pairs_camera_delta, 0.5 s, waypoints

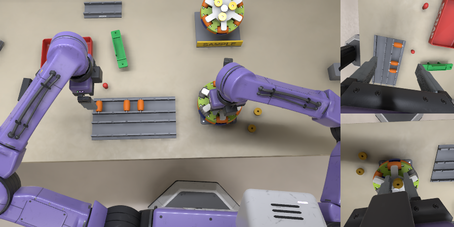R 155 -15 907, 0 28 96, -98 17 -5, 32. L -219 -69 843, 0 28 96, -3 -96 28, 94. Base. Camera 963, 0 -29 -96

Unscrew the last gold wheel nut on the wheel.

R: position x=-10 y=-6 z=+1 rotation rx=-0.1 ry=+18.9 rz=+65.3 | L: position x=+0 y=+0 z=+0 | base forward=+0 left=+0 turn_left=+0.0
